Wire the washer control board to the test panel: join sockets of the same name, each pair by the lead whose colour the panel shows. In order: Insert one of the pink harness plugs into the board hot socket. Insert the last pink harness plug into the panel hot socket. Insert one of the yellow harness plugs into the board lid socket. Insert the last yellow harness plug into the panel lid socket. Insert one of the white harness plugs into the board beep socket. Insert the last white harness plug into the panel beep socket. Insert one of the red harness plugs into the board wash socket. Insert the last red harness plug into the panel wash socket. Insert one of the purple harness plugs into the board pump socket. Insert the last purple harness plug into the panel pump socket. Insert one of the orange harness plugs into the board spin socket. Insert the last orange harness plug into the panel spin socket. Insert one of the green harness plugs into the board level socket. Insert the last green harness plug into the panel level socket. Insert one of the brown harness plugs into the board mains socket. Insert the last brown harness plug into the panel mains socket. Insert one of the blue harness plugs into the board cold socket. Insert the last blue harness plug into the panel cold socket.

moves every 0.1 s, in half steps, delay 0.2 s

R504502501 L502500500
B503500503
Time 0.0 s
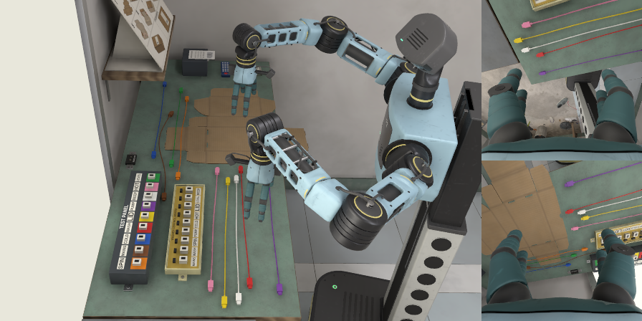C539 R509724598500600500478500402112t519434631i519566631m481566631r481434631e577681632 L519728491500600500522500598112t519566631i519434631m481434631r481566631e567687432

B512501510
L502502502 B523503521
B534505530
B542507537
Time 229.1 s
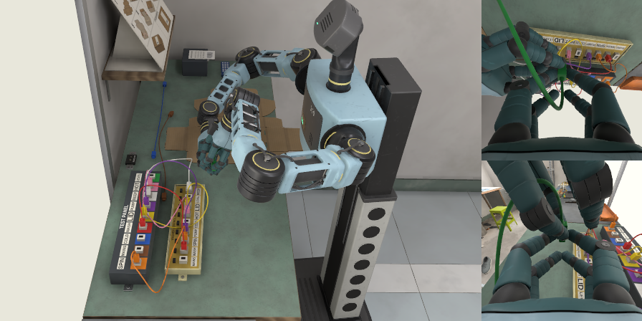C539 R488747541513521403401500487010t519487631i519513631m481506628r481494628e516725661 L484737537457590494514500401008t519512631i519488631m481492630r481508630e518687465

R502500504t500499500i500501500m500501500r500499500 Li500529483
R500496518t500497500i500503500m500503500r500497500 Lt500481490m500522486r500478486
R497494536502500502500t500495499i500505499m500505500r500495500 Li500530482r500477485
R495490562508496510500t500493500i500507500m500509502r500491502 Lm500523485
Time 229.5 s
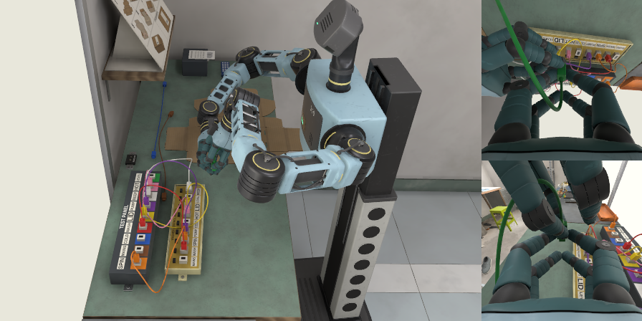C539 R488747542513521403401500487014t519486631i519516631m481508628r481492628e516725662 L484737537457590494514500401006t519510630i519489630m481495628r481505628e518687465

R493488580514494520500i500506500m500510502r500490502
R495488588525488536500t500496500i500503500m500509502r500491502
R497490586535484549500i500501500m500507502r500493502 L502504500t500477488i500535477m500527481r500473481
R497494582543478559500t500499500 L500518506t500471481i500542466m500535470r500465470
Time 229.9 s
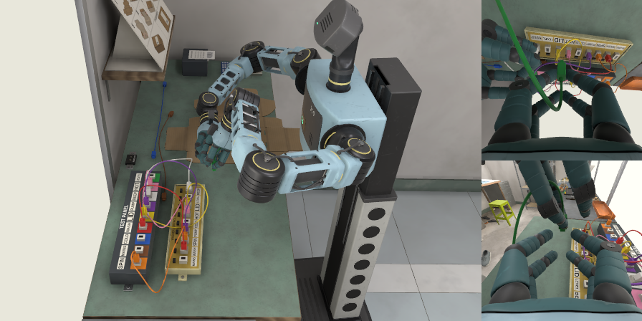C539 R487745553513528405402492484027t519479631i519522631m481517630r481483630e521720668 L484737537457590494514500401006t519510630i519489630m481495628r481505628e518687465

R499496576547476565500 L496538512500504500500i500543464m500536469r500464468e492508512
R499498574551472565500 L486570526500508500500t499470480
R499498574553468565500m500501500r500499500 L471598536502512498500
R499498574553464561500 L447612539502514498500i500543463
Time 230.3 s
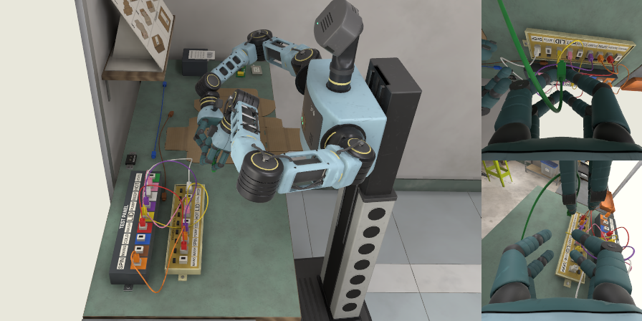C539 R486745566511553416412466467028t519478631i519522631m481521631r481479631e526711673 L483742539457590494513500401005t519510630i519489630m481495628r481504628e517689467

R497498572555460557500 L427614539502516498500
R497498572555456555500 L418600529
R499498572557454553500 L418584521500510500500
R501498572557452549500 L434560509
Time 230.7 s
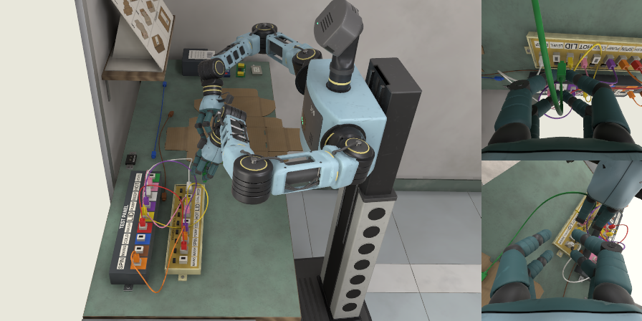C539 R486745578505577437434455440028t519478631i519522631m481522631r481478631e527707675 L473759545459591498506500400005t518510630i519489630m481495628r481504628e513698473

R501498570559450543500e486478494 L452542503
R501500570561446537500
R499500568562444533500 L488512498
R499500566562446529500
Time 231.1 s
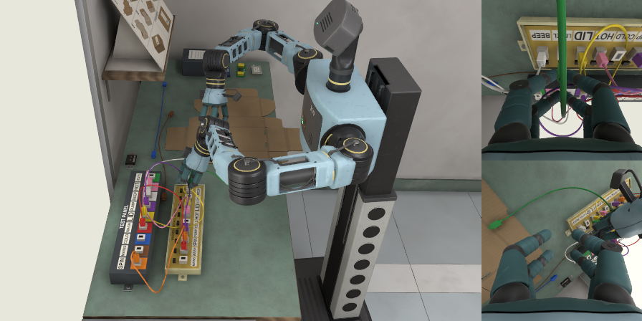C539 R485745590497593463465465413028t519478631i519522631m481522631r481478631e527704675 L464767547459591498503499400005t518510630i519489630m481495628r481504628e511702477

R499500562558450527500
R501500550548458521500
R501500536536468515500
R502500520522482508500
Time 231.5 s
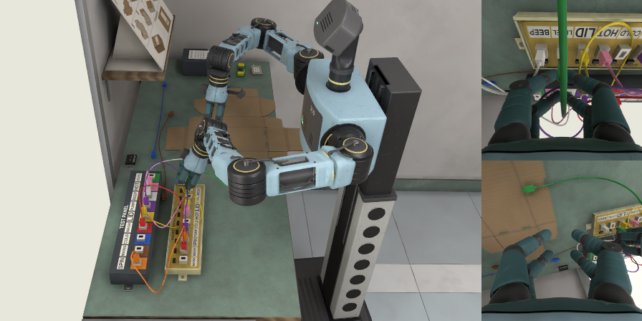C539 R485745601488599491494490401028t519478631i519522631m481522631r481478631e525702673 L463768547458591498503500400005t518510630i519489630m481495628r481504628e511702477

hold
hold
hold
hold
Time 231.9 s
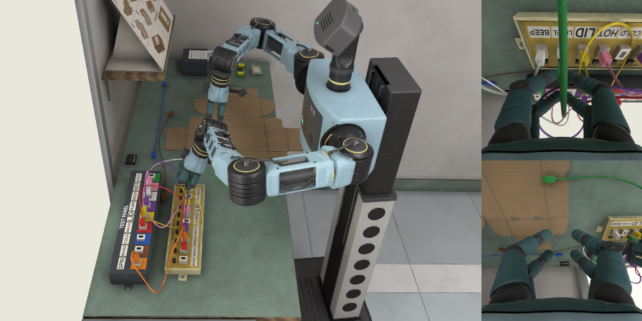C539 R485745604485599499502499400028t519478631i519522631m481522631r481478631e524702673 L463768547458591498503500400005t518510630i519489630m481495628r481504628e511702477

L500514496504498500500
L500526496506498498500
L500530496
L500526498
L502522498
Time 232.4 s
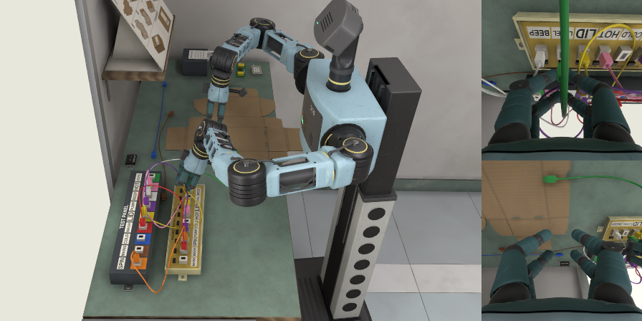C539 R485745604485599499502500400028t519478631i519522631m481522631r481478631e524702673 L463770547459591500504501400005t518510630i519489630m481495628r481504628e511704476

R504502500 L504520498e500500500
L504520498
L502520496
R502500498 L502520496
